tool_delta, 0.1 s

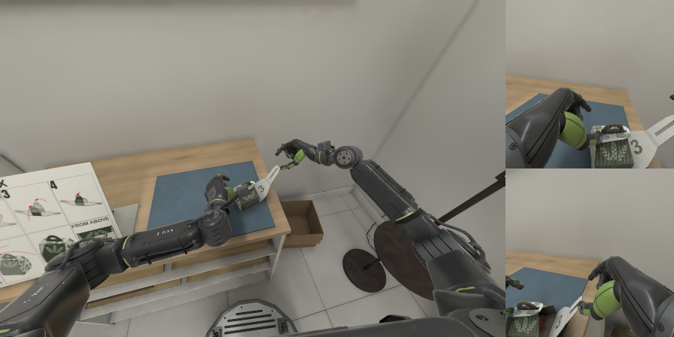R 104 440 474, -72 69 1, -22 -25 94, 30, tips 15 16 124, 15 78 126, 6 44 74, -10 41 66, -21 39 59. L -72 478 384, 38 69 62, 66 28 -70, 27, tips 17 -18 124, 15 -77 125, 6 -43 74, -10 -40 66, -22 -39 60. Base. Camera 586, 0 72 70, 100 0 0

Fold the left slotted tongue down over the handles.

R484493526496499499501t500500500i500500500m500500500r500500499l500500500 L498502505500500500508t494508500i501500500m500500500r500501499l500501499 B500500500
